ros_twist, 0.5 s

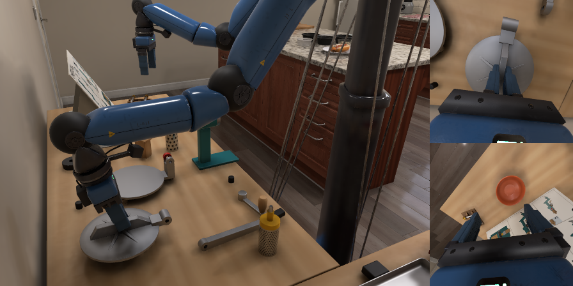R 612 -243 212, 0 0 -100, 0 100 0, 94. L 474 471 68, -22 -12 -97, -49 87 0, 14. Base. Camera 212 1005 532, 10 -89 -45, -99 -11 -1

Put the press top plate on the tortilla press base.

right_twist: {linear: {x: 0.000, y: 0.000, z: 0.000}, angular: {x: 0.00, y: 0.00, z: 0.00}}
right_gripper: {position: 0.094}
left_twist: {linear: {x: 0.006, y: -0.032, z: 0.008}, angular: {x: 0.00, y: 0.00, z: -0.71}}
left_gripper: {position: 0.000}
cmd_vel: {linear: {x: 0.000, y: 0.000}, angular: {z: 0.000}}
